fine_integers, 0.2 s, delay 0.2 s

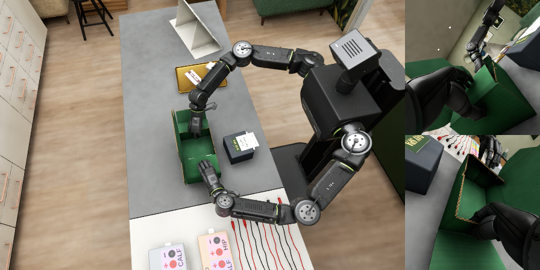R 613 -107 36, -2 -5 -100, 41 91 -5, 0, tips 9 36 104, 19 41 104, 5 49 106, -9 37 47, -18 34 41. L 618 108 87, 21 -61 -76, -5 77 -63, 61, tips 12 -3 104, 18 -80 105, 3 -75 104, -10 -75 102, -23 -76 91. Base. Camera 679 547 1156, -6 -50 -86, -98 20 -4
61259,-10746,3614,-6534,-30567,772,0,912,3600,10379,1930,4145,10359,494,4899,10552,-884,3674,4721,-1809,3410,4055,61796,10844,8695,-1746,27869,-9832,6136,1220,-344,10438,1826,-8026,10523,307,-7454,10442,-1022,-7516,10230,-2286,-7620,9100,0,0,0

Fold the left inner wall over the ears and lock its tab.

61365,-10891,3502,-6462,-30231,933,0,1851,7168,8037,1566,2728,9600,422,3031,9467,-887,3651,4716,-1808,3474,4237,61955,10040,7054,-1392,29028,-5807,5669,1250,-430,10443,1755,-7341,10521,304,-7257,10548,-1022,-7400,10230,-2352,-7538,9162,3,-4,-1
